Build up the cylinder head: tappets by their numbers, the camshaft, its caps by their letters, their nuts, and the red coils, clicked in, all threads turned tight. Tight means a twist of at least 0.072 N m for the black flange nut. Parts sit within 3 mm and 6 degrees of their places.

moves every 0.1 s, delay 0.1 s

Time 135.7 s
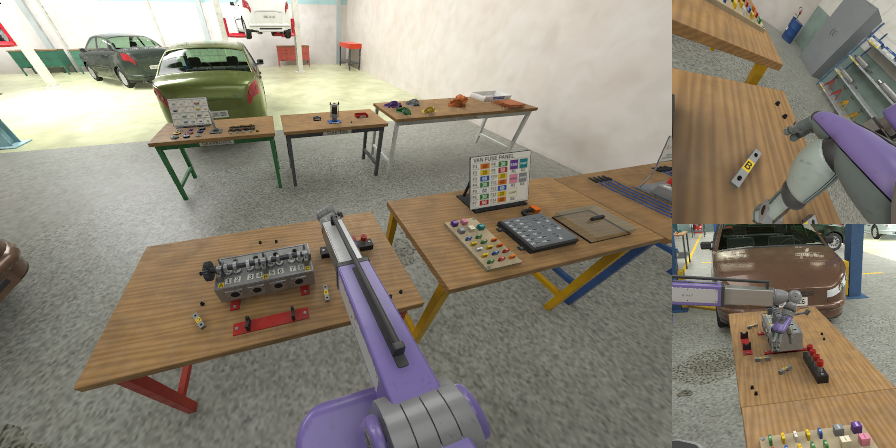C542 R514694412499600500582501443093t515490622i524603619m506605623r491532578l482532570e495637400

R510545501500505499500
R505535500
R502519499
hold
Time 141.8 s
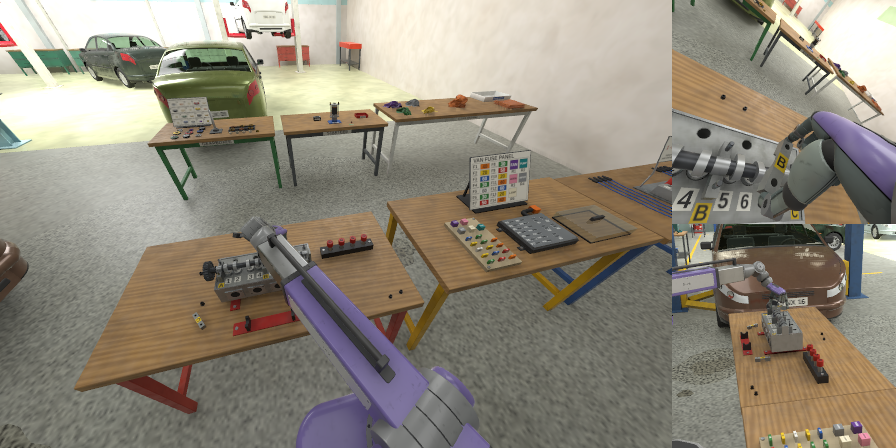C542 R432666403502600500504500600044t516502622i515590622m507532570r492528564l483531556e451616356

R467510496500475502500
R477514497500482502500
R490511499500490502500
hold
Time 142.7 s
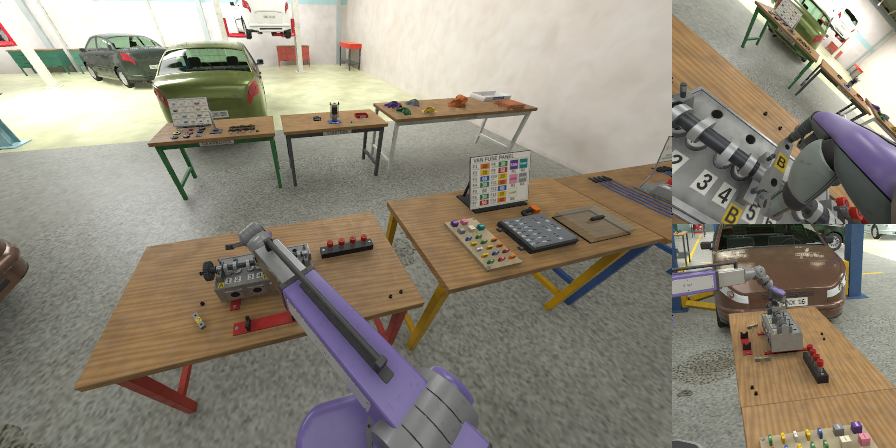C542 R421671402500600500476500597044t516502622i515590622m507532570r492528564l483531556e448620357

R501511497
R501517498
R501519499
R501517500
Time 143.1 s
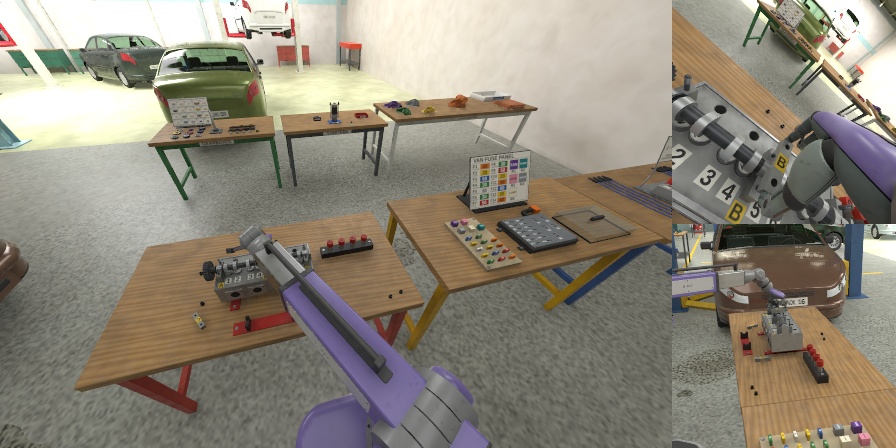C542 R421677401501600500476500597044t515502622i515590622m507532570r492528564l483531556e448626356

R501510500
hold
hold
hold
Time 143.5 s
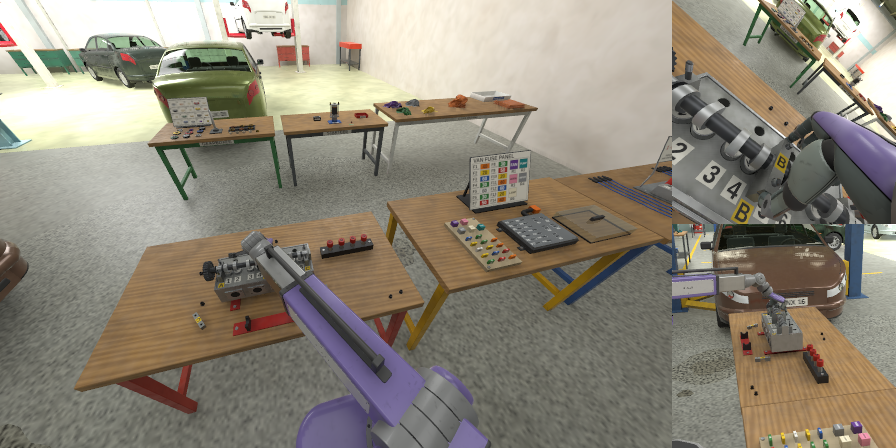C542 R421681401501600500476500597044t515502622i515590622m507532570r492528564l483531556e448628356

R501499499500501500500t500516499i501487501r500500499
R501499499500502500500t500505500i500496501l500500501
R501499500500501500500t500499500i500501500r499500500l500500499
R501498500500499500500r499500500l501500500
Rt500499500r500500499l501500500
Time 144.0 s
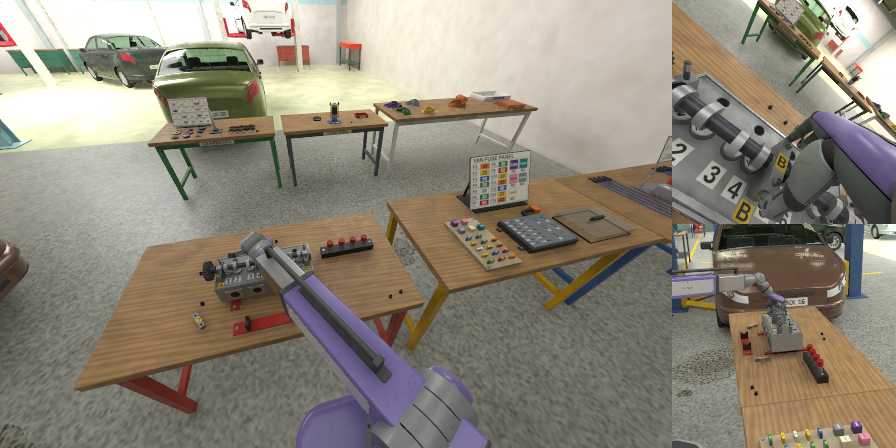C542 R421681401501600500477500597046t515501622i515592622m507532570r492528564l483531556e448628356

R502496500t500499500i500501500r501500500l500500501
R503485500t500497500i500502499
R506473500500502500500t500493500i500508498m500501505r500500503l500500505
R516471500500507499500t500491500i501510497m500501510
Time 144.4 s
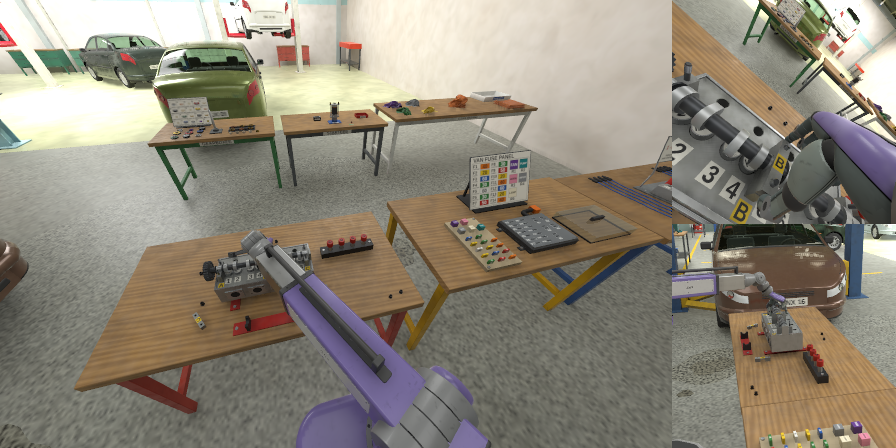C542 R421677401501600500476500597050t515498622i515594621m507532570r493528565l483531556e448624356

R527476502500513498500m500501511r499502507l500501509
R535484502500518498500m500502510r499501506l500501505
R538491503500520498500m500503508l500500506
R540497503500520497500r500501503l500500505
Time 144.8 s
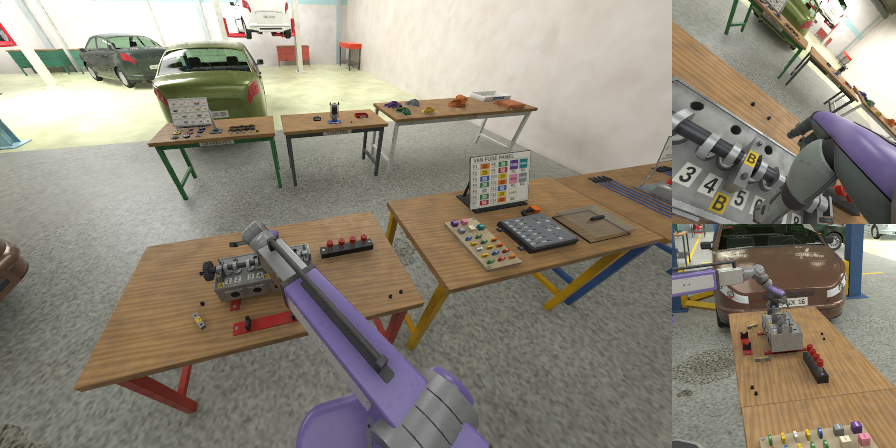C542 R432669402503600500495500600063t515490622i516603619m507534582r492530573l482531564e453618355

R539499503500520497500r500501503
R533502502500517497500r500501503
R524505502500512498500m500501501r500501503l500501502
R514505501500507499500l500501502
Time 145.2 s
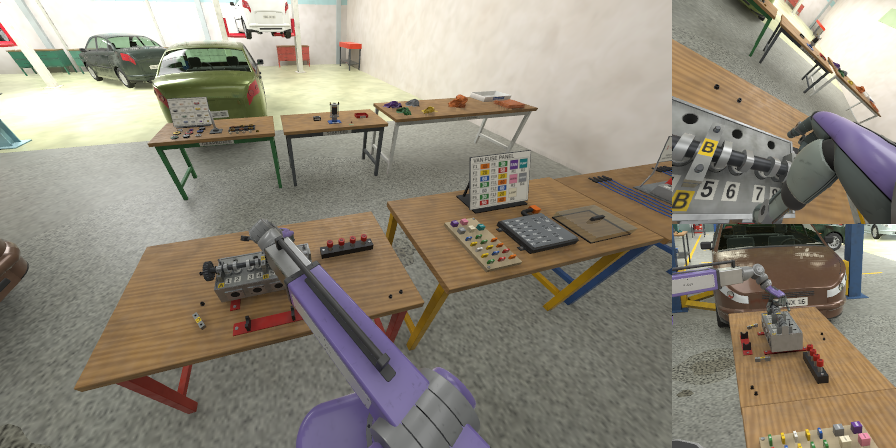C542 R446669403506600499519500598064t515490622i516603619m507536586r492531577l482531568e457619356

hold
Rl500501502
hold
hold
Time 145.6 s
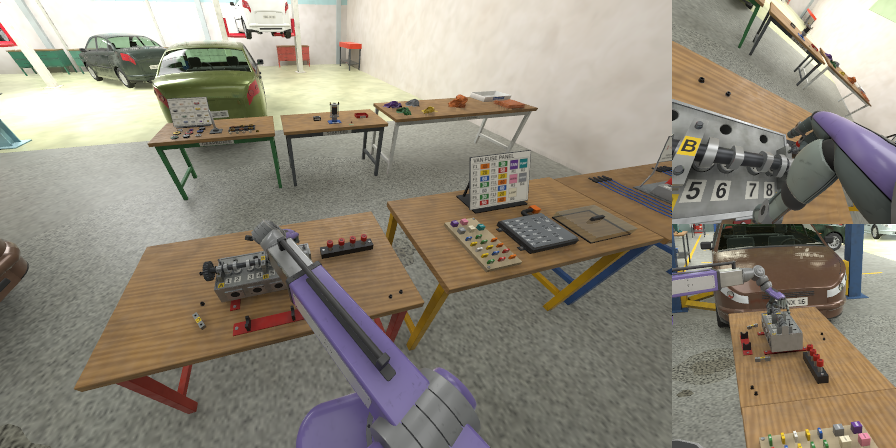C542 R448670403507600498524500597065t515490622i516603619m507536587r492531579l482532570e458619356

B503502500
B512507500
B524514499
B536521498
B545527498
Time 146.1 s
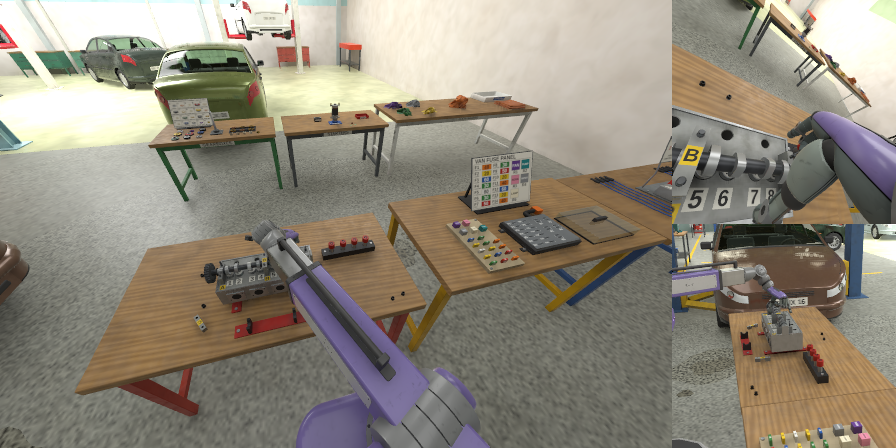C542 R448670404506600499523500597065t515490622i516603619m507536587r492531579l482532570e455619359

B550530498
B553531498
B552530498
B548528499
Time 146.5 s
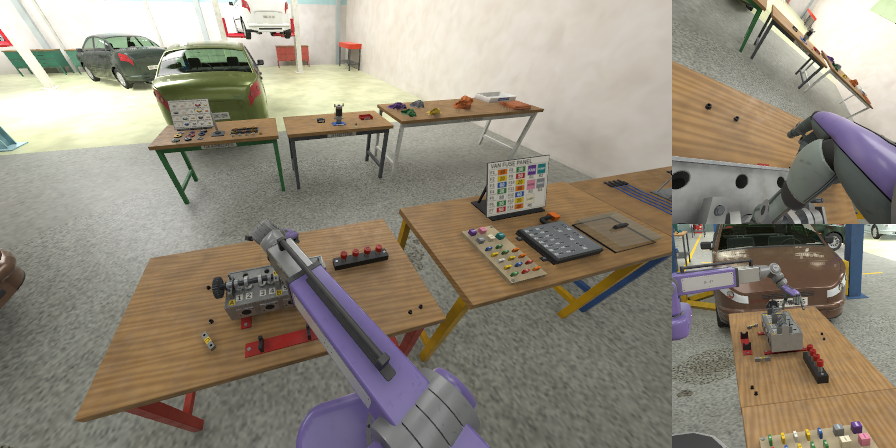C542 R448670403507600498523500597065t515490622i516603619m507536587r492531579l482532570e458619356

B539523499
B528517499
B516509499
hold
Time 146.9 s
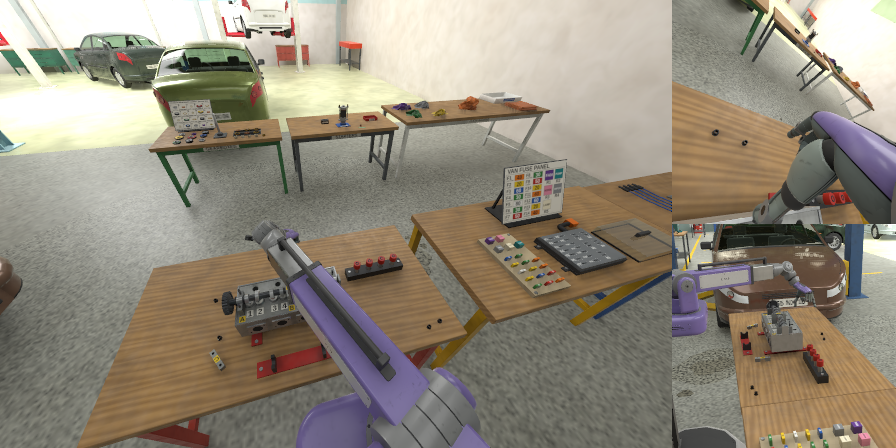C542 R448670403507600498523500597065t515490622i516603619m507536587r492531579l482532570e458619356

hold
hold
hold
hold
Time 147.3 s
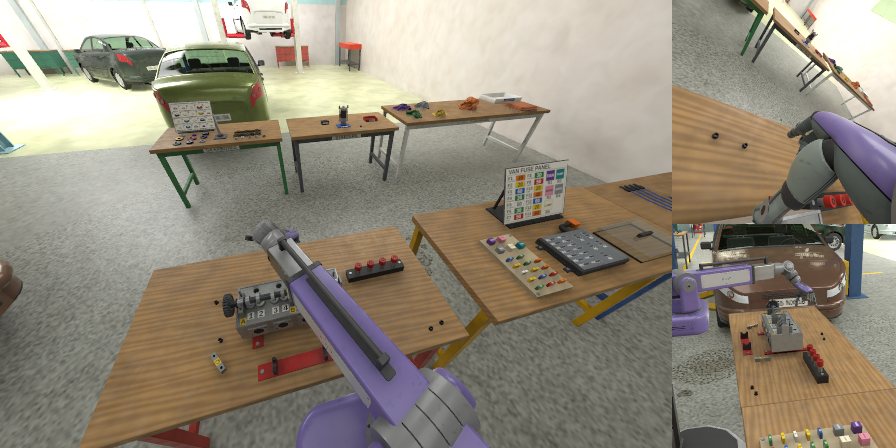C542 R448670403507600498523500597065t515490622i516603619m507536587r492531579l482532570e458619357

hold
hold
R511494502500501500500
R523491505500503500500
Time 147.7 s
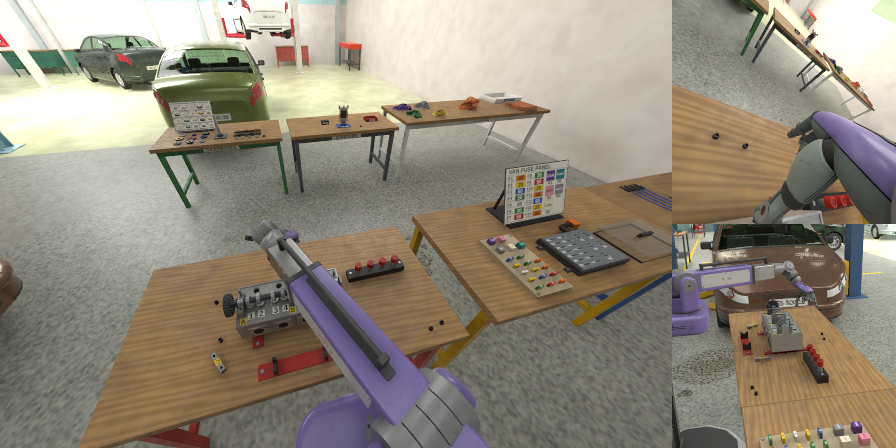C542 R449669404507600498524500597065t515490622i516603619m507536587r492531579l482532570e459619357

R539497507500507499500
R550507507500511499500
R556514505499515498500
R558516502499517498500
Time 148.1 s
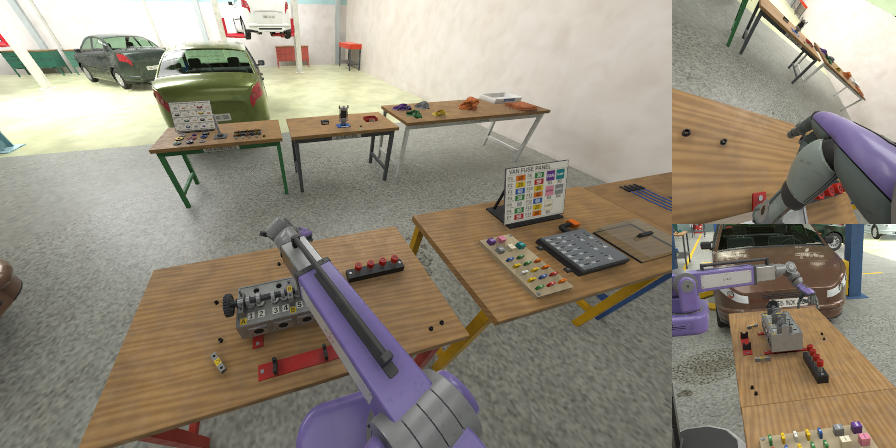C542 R464670406507600497534500594065t515490622i516603619m507536587r492531579l482532570e467619359

R559517498499519498500
R558517495499521498500
R558517490498523497500
R557516486498525497500
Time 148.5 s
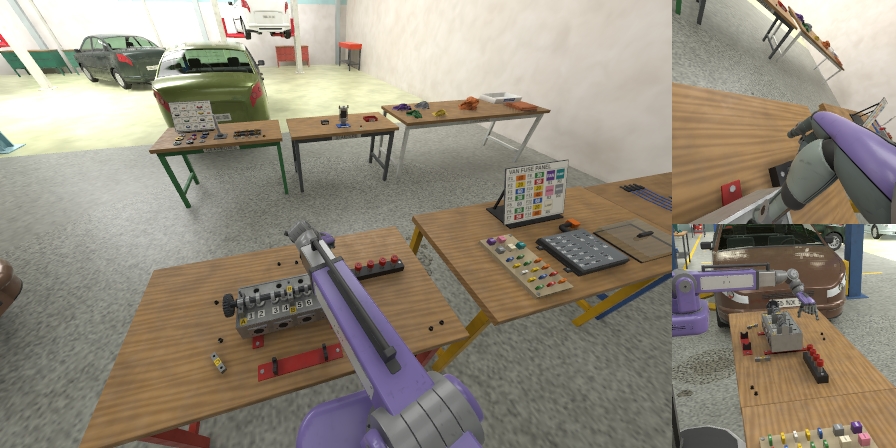C542 R487678405508599493558501581065t515490622i516603619m507536587r492531579l482532570e480625361

R556516481498526497500
R555516477498528497500
R552517472497529497500
R549517468496530497500
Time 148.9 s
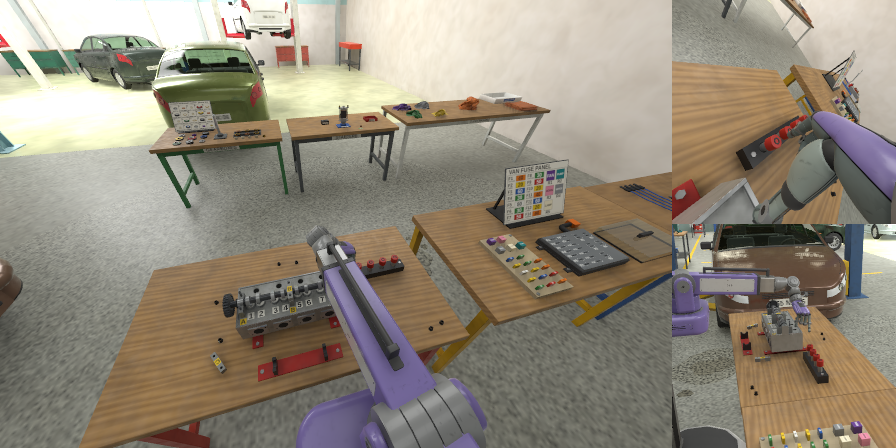C542 R511685395507599487586501551065t515490622i516603619m507536587r492531579l482532570e495632361

R544517465496532498500
R540516462496533498500
R533516460495534499500
R528516458495534499500
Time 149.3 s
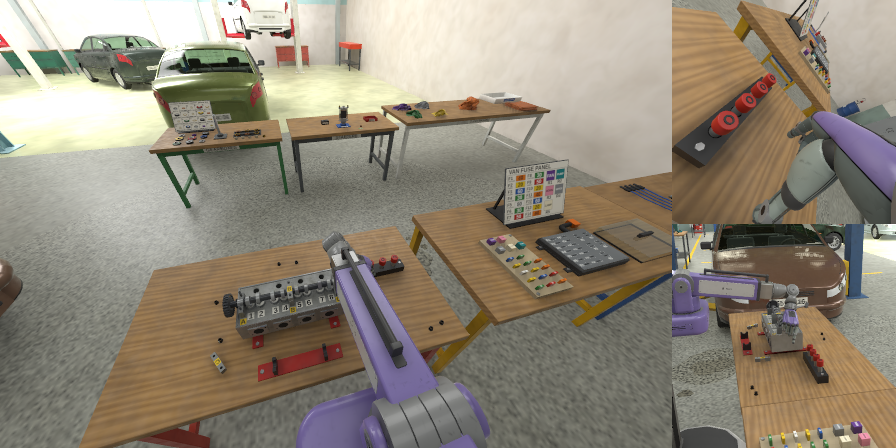C542 R527692380501598480600501509065t515490622i516603619m507536587r492531579l482532570e506637360

R520515459495534500500
R514515459495534500500
R508514461495534501500
R503514464495534501500
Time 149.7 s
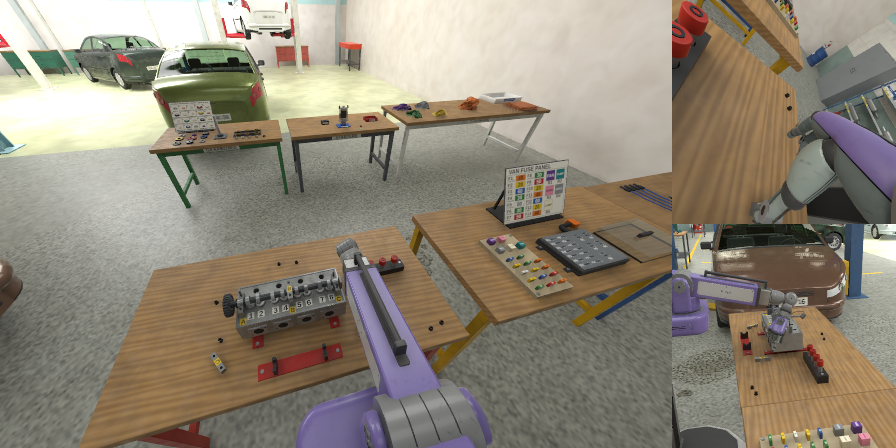C542 R533698364490597476593500463065t515490622i516603619m507536587r492531579l482532570e515643359

R498513468496534502500
R494514470496534503500
R489514474496534504500
R486514478496534504500
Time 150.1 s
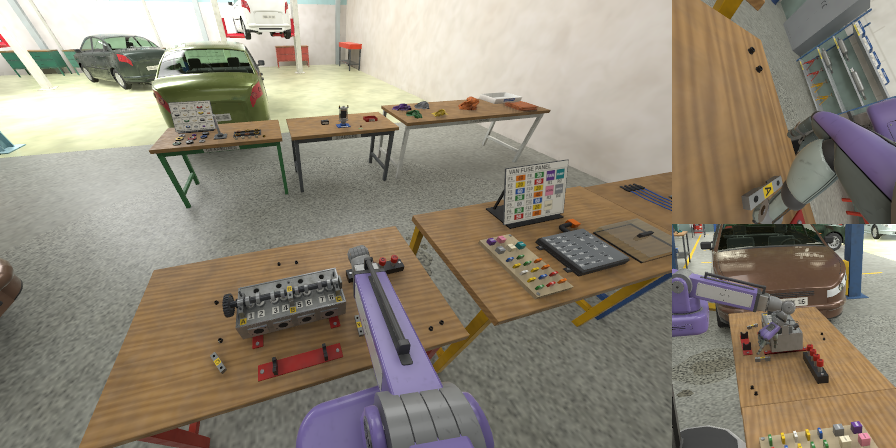C542 R531703353478595479571501429065t515490622i516603619m507536587r492531579l482532570e521646357

R483514484497534504500
R482514489498533504500
R484513494498528503500
R487511497499522503500
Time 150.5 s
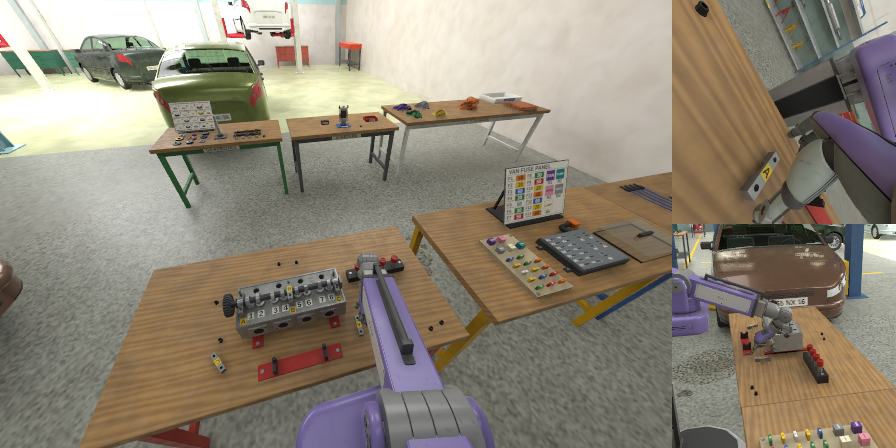C542 R523710348466593490528500404065t515490622i516603619m507536587r492531579l482532570e530653355

R493507499499512502500
hold
R500500500500501501500
hold
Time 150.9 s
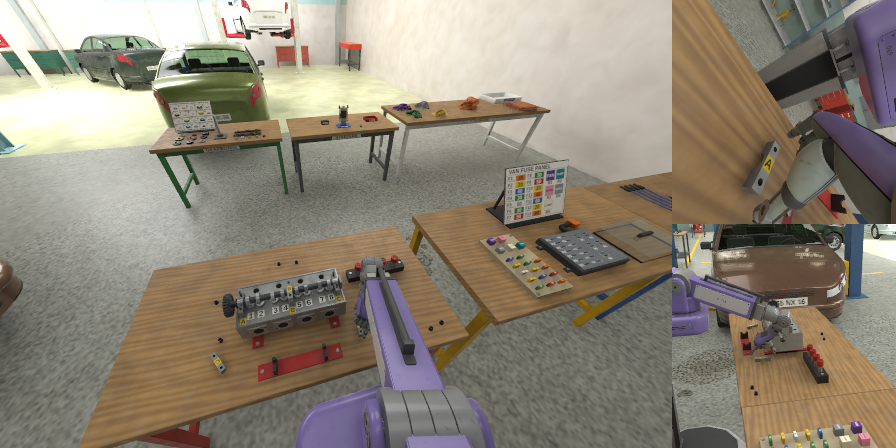C542 R521712348463593493518500402065t515490622i516603619m507536587r492531579l482532570e531655354

hold
R500508500t500504500i500497501
R499516501t500507500i500494502
R499519501t500510500i500491503
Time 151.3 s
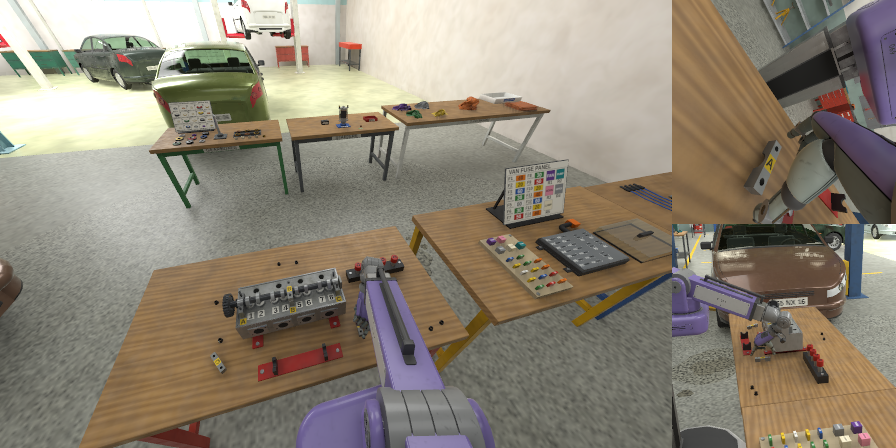C542 R521715348463593493517500402060t515493622i516601620m507536587r492531579l482532570e531657354

R500515501t500511500i500490503
R501508500t500511500i499490502
R501503500t500503501i500496501m500500499r500500499l501500500
Rt501509501i501491502m500498496r500499496l501500497
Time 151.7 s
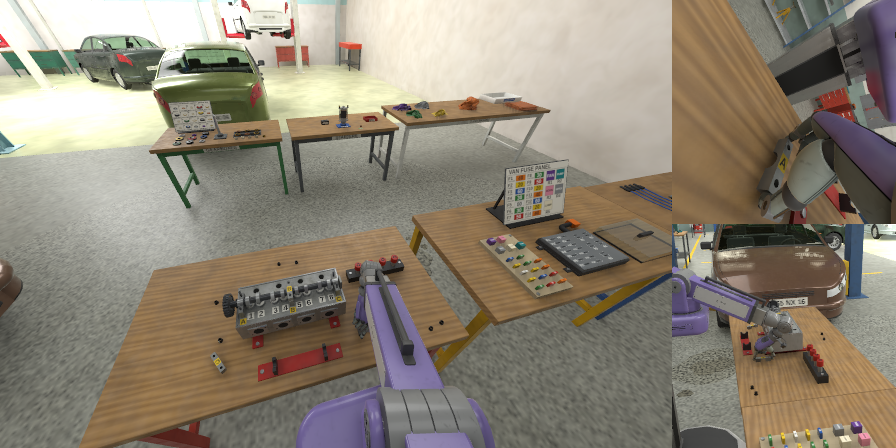C542 R521719348463593493517500402048t515501622i515593622m507536587r492531579l482532570e531661355

Rt501516501i501484502l501499496
Rt502518500m500498496r500499496l502499496
R500501500t502522498i501483501m500498496r500499496l502499496
Rm500498496r500499496l501499496
